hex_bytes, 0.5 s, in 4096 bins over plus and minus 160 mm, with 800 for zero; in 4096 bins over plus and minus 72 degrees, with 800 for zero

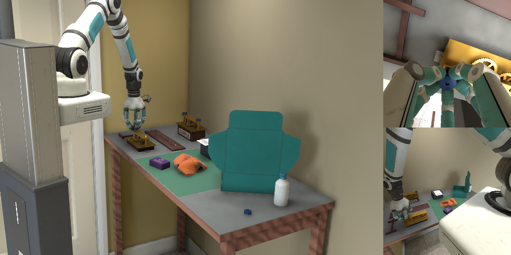R -265 583 1923, 0 100 -1, -8 -1 -100, 19, tips 0 -17 146, 16 -5 147, 11 14 147, -10 15 146, -16 -5 146. Camera 663, 1 29 96, 100 -2 0

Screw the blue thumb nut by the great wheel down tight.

7FC7FD7F08088026F2DB28007898268B87CA85F88689585978889E8547667BE84F
